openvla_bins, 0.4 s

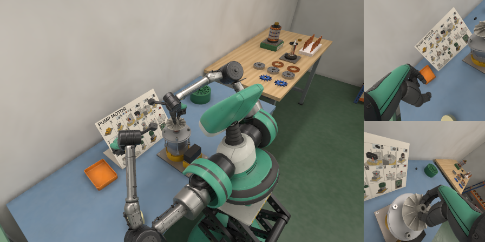R -32 -7 1186, 3 75 66, 19 -65 73, 17, tips 15 30 124, 24 63 125, 6 62 125, -10 42 56, -22 42 51. L -216 141 941, 4 75 66, 63 50 -60, 14, tips 15 -27 124, 15 -68 126, 6 -44 74, -10 -40 66, -21 -40 59. Base. Camera 1056, -3 -75 -66

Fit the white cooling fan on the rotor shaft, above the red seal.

128 134 133 128 128 128 6 128 128 128 128 128 128 128 128 128 128 128 128 128 128 128 128 128 128 128 128 128 38 128 128 128 128 128 128 128 128 128 128 128 128 128 128 128 128 128 128
